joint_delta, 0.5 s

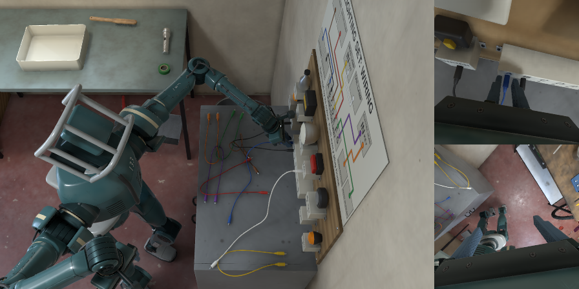R joints 160 49 -118 101 -42 110 -131, 322 -252 1340, 0 0 -100, 0 -100 0, 110. L joints 89 86 -97 99 63 -56 49, 495 538 1015, 52 24 -82, 44 -90 2, 22. Torso joints 453. Base. Camera 671 -365 2421, -26 46 -85, 88 47 -1

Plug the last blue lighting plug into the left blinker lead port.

R500500500501500500500500 L518587535641495432521500 B500500500
